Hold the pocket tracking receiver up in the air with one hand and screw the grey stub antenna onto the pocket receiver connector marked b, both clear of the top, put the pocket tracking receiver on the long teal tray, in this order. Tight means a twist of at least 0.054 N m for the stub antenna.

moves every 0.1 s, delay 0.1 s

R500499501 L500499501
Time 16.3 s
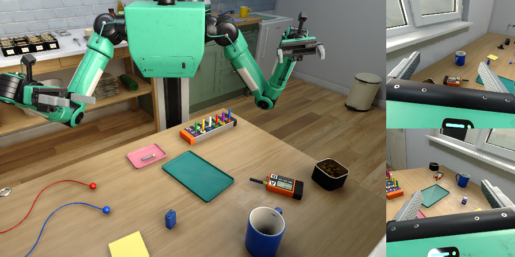C533 R429581403597507479483460410110e371637486 L588565449478508403404518523110e595644543

R499497501 L499497501
R499493501e500494499 L499493501e500494499
R499488501e501488500 L499487501e499488500
R500482501e501482500 L500482502e498482501
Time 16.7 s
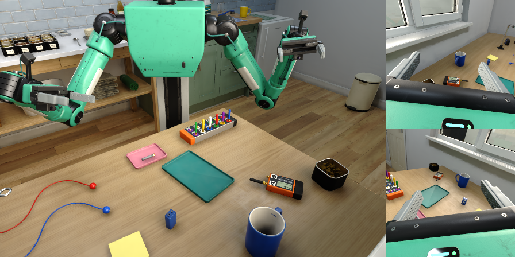C533 R429578403597507479483460410110e371634486 L588562449478508403404518523110e596642543

R500477502e500478499 L500477502e501478500
R500472501e499475497 L500472501e505474497
R499473501e499476497 L499473501e504475497
R499476501e500477499 L499476501e501477499
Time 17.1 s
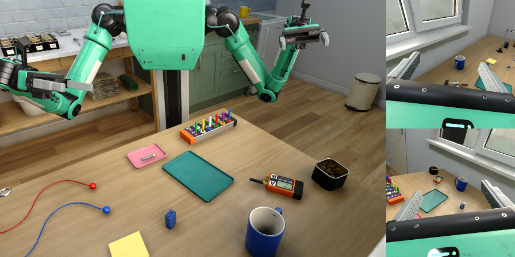C533 R429568403597507479483460410110e371624485 L588551449478508403404518523110e597631542

R499477501e500478499 L499477502e500478499
R500478501e501479500 L500478502e500479500
R500478501e501479500 L500478501e500479500
R500478502e501478500 L500477501e500478500
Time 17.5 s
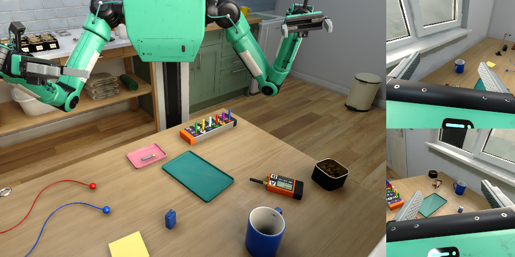C533 R429558403597507479483460410110e371615485 L588542449478508403404518523110e597622543

R499477502e500478500 L499477501e500478499
R499477501e500478499 L499477501e500478500
R499478501e500478499 L499478501e500478500
R500478501e500479499 L500478502e501479499
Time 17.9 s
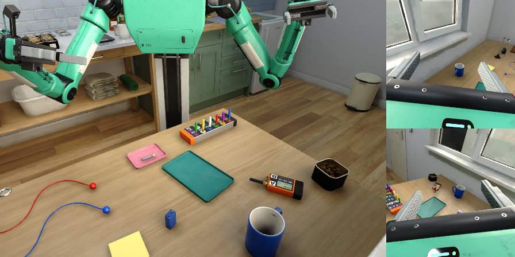C533 R429549403597507479483460410110e371606485 L588533449478508403404518523110e597613543

R500479501e500479499 L500478502e500480499
R499479501e501479500 L500478501e499479500
R499478501e501478500 L499478501e499478500
R499477502e501478499 L499478501e500479500
